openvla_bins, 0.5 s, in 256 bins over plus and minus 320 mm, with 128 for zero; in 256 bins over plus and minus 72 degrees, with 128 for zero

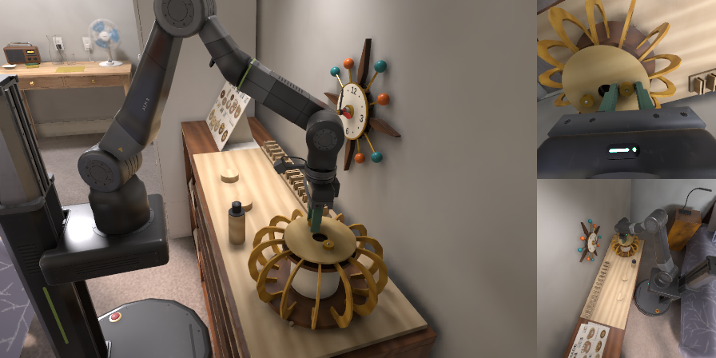R 106 101 791, -4 87 49, -7 -49 87, 32. Base. Camera 655, 4 -87 -49

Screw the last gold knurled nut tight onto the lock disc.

128 128 128 129 103 114 75 128 128 128
